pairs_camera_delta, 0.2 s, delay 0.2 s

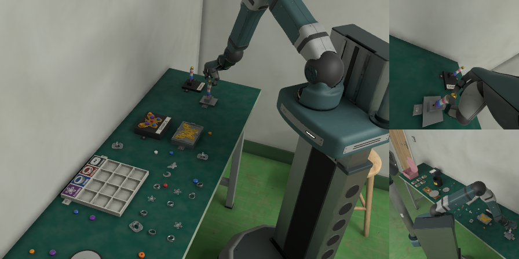R 67 -205 1915, -9 77 63, -50 -58 64, 3, tips 18 32 107, 18 57 109, 7 43 69. Base. Camera 1083, 6 -80 -60

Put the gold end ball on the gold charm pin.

position x=-1 y=+6 z=+3 grip=-2 thumb thumb_x=+0 thumb_y=+1 thumb_z=-1 index index_x=+1 index_y=-4 index_z=-2 middle middle_x=+0 middle_y=+0 middle_z=+1 | base forward=+0 left=+0 turn_left=+0.0
